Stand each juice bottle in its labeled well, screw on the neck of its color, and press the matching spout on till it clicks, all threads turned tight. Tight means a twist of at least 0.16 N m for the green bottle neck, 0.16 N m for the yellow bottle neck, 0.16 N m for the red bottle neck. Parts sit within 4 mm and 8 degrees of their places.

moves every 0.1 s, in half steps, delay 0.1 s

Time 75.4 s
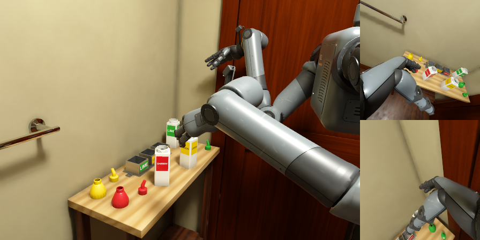C516 R535519544421560488486501599096t517487622i529606624m506607625r482607621e586564475 L517556414523557579595470494096t517513622i529394623m506393625r482393621e585553312

hold
R497500496 B501500498
R498500492500498500500 L500500504 B503500494
R500500491 L499500511500502500500 B505500489
R501502489500498500500 L499500515500504500500 B506500484
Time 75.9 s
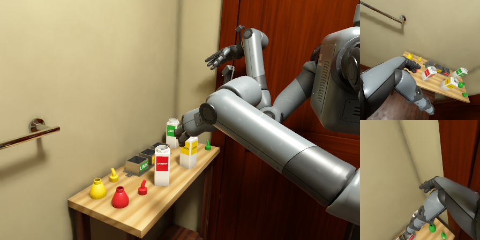C516 R536519544421560489487501599096t517487622i529606624m506607625r482607621e586564475 L516556417524557579595470492096t517513622i529394623m506393625r482393621e582553313

R500502488500496500500 L499500515500504500500 B507500482
R499500486500496500500 L500500512500504500500 B507500483
R493498483500496500500 B506500486
R487498482500496500500 L501500494500498500500 B504500491
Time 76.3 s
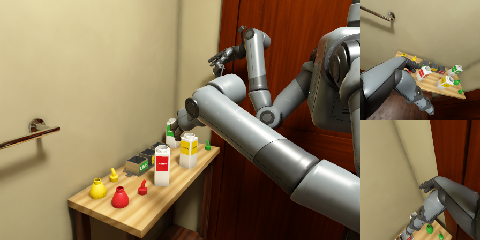C516 R539519546421561491489501599096t517487622i529606624m506607625r482607621e586564476 L514557426530557577594470486096t517513622i529394623m506393625r482393621e574554317

R483498481500496500500 L500500487500496500500
R484500484500496500500 L501500482500496500500
R486498488500496500500 L501498485500496500500
R492500493 L500498491
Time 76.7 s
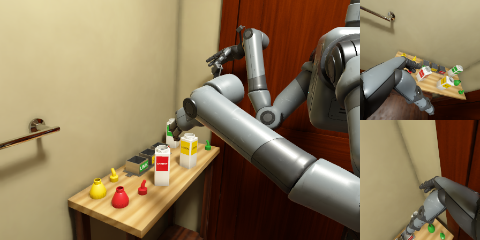C516 R536519544421561489487501599096t517487622i529606624m506607625r482607621e586564475 L513557424529557577594470487096t517513622i529394623m506393625r482393621e573553317

hold
hold
R499500502
hold
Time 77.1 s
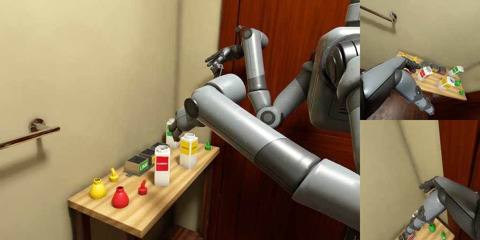C516 R535519544421561489486501599096t517487622i529606624m506607625r482607621e586564475 L513557424528557577595470488096t517513622i529394623m506393625r482393621e574553316

hold
hold
hold
hold
Re495502504 Le496506500
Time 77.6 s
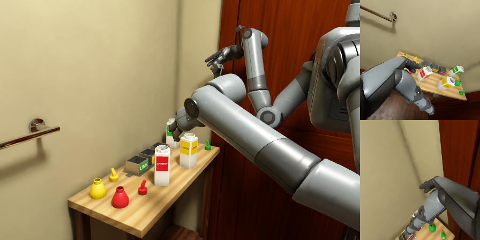C516 R535519544421561489486501599096t517487622i529606624m506607625r482607621e586564475 L513556424528557577595470488096t517513622i529394623m506393625r482393621e574553316

R500498500 L500498500
Re488508514 Le491514500
Re486510517 Le487518500
Re482512520 Le485522499
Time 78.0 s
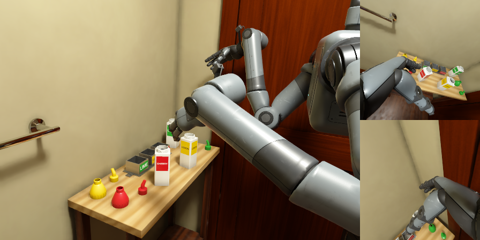C516 R535519544421561489486501599096t517487622i529606624m506607625r482607621e584565477 L513556424528557577595470488096t517513622i529394623m506393625r482393621e572556316

R500498500e481512519 L500498500e482522499
Re479512522 L500498500e479526500
Re478512524 Le479526500
Re478512524 Le477528501
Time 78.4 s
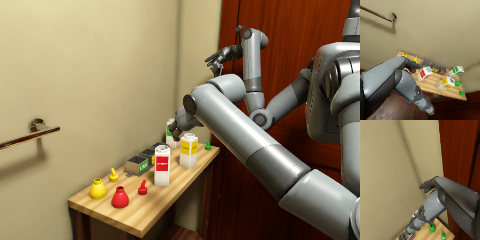C516 R535519544421561488486501599096t517487622i529606624m506607625r482607621e580568480 L513556424528557577595470488096t517513622i529394623m506393625r482393621e569560316

Re475512525 L500498500e474530502
Re475512525 Le471530503
Re477510526 Le471528503
Re478508524 Le471526503
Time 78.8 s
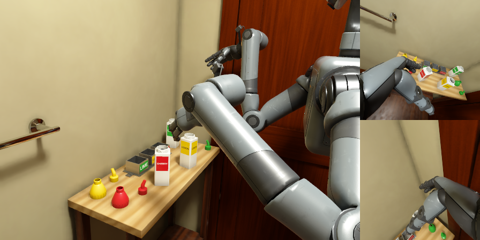C516 R535519544421561489487501599096t517487622i529606623m506607625r482607621e574571487 L513556424528557577595470488096t517513622i529394623m506393625r482393621e562567317

Re477506522 Le471526503
R502498501e470500509 L500498500e471526503
Re458486481 Le471524503
Re453476465 Le471524503
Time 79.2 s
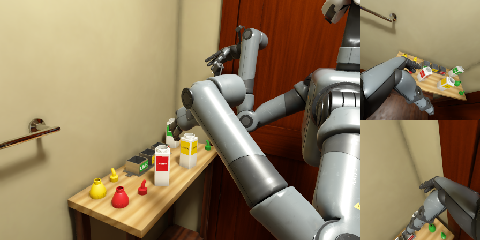C516 R536519544421560488486501599096t517487622i529606623m506607625r482607621e567570488 L513556424528557577595470488096t517513622i529394623m506393625r482393621e556573317

Re458476468 Le470522504
Re469482478 Le470522504
Re475486487 Le473520503
R502500501e481490489 Le475518504
